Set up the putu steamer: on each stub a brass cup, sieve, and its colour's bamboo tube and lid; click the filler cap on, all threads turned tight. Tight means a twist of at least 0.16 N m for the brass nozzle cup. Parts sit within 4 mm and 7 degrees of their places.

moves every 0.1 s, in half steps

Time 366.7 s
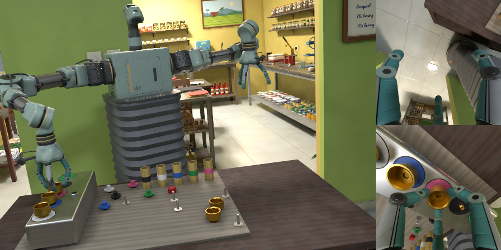C514 R377611529500600500489500599040t500472646i524513646m475514646e330530578 L567558660499600500448500415142t500582647i571459647m429459647e574524725

R499496504500628500500e503504497
R499496504501628499500
R500496503500630500500
R500496503500630500500
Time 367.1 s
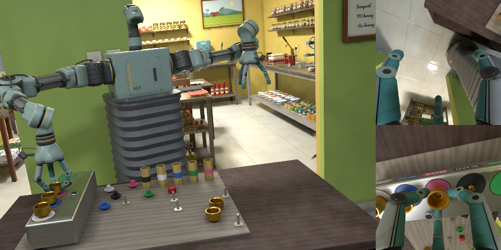C514 R377611529500600500563500578040t500472646i524514646m475514646e330531579 L567558660499600500448500415142t500582647i571459647m429459647e574524725

R500496503500630500500
R500496503501630499500
R500496503501630499500e503502497
R500496503500630500500
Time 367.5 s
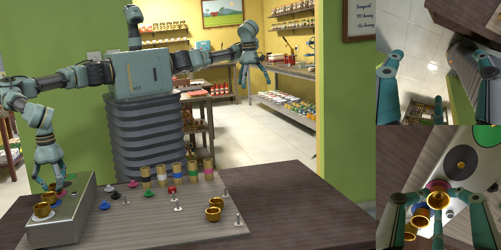C514 R377611529500600500600500509040t500472646i524514646m475514646e330533579 L567558660499600500448500415142t500582647i571459647m429459647e574524725

R500496503500628500500
R500496503500628500500
R499496501501628499500i482490492m521488490
R499496501500622500500
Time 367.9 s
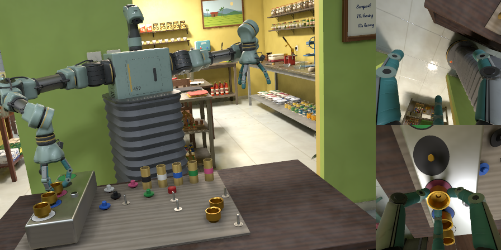C514 R377611529500600500577500437040t500472646i524514646m475514646e330534579 L567558660499600500448500415142t500582647i571459647m429459647e574524725

R499496501500586500500
R500496503500544500500
hold
hold
